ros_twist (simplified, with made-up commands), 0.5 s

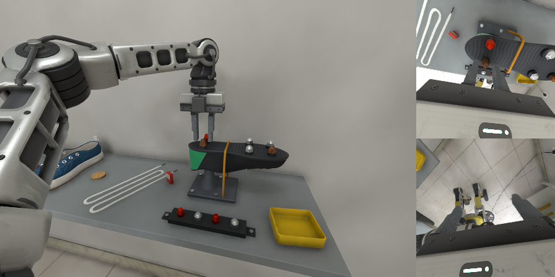R 301 -269 343, 0 0 -100, 0 -100 0, 110. L 479 338 185, 0 0 -100, 39 -92 0, 30. Base. Head 36 21. Camera 115 55 355, 75 55 -36, 59 -81 0

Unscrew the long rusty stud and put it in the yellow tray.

right_twist: {linear: {x: 0.000, y: 0.000, z: 0.000}, angular: {x: 0.00, y: 0.00, z: 0.00}}
right_gripper: {position: 0.110}
left_twist: {linear: {x: -0.002, y: 0.000, z: -0.020}, angular: {x: 0.00, y: 0.00, z: 0.02}}
left_gripper: {position: 0.030}
cmd_vel: {linear: {x: 0.000, y: 0.000}, angular: {z: 0.000}}
head: {pan: 0.00, tilt: 0.00}
